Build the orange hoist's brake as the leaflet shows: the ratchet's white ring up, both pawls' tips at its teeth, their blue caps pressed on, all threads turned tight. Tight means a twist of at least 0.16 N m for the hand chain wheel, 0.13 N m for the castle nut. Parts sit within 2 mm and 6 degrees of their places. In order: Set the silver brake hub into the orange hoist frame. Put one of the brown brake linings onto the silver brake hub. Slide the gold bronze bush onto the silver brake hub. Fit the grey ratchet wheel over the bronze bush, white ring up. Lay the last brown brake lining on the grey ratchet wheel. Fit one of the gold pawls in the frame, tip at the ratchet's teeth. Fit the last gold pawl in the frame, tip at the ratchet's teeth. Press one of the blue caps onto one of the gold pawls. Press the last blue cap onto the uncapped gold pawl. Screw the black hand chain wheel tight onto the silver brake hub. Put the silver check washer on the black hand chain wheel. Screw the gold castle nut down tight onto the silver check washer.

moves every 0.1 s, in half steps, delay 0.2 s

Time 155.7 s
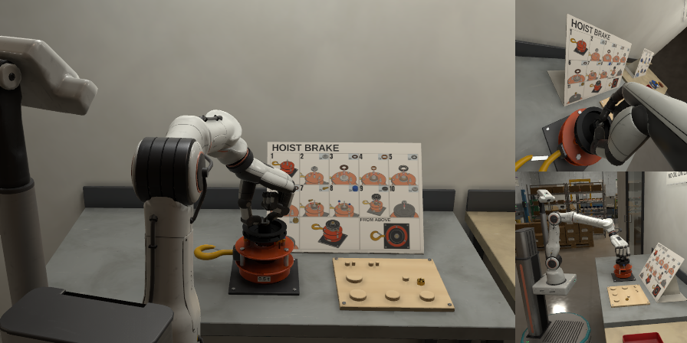C522 R506671600500600500586500551007t524545655i526584657m509563589r485560580l469559572e468589478

Ri499505501
Ri500504501r501500500l499500500
Ri501500500
hold
Ri500498500
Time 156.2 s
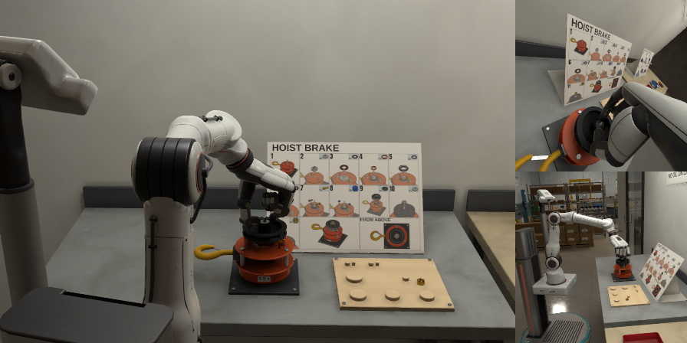C522 R506671600500600500586500551014t524542655i525591657m509563589r486560580l468559572e468589478

Rr499500500l501500500
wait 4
Rt501501501
hold
hold
R504482498
R508464498
R526448493t500500499i500501499m500499506r500499505l501498503
R548450488500496500500t499500499i499502499m500498510l501499504
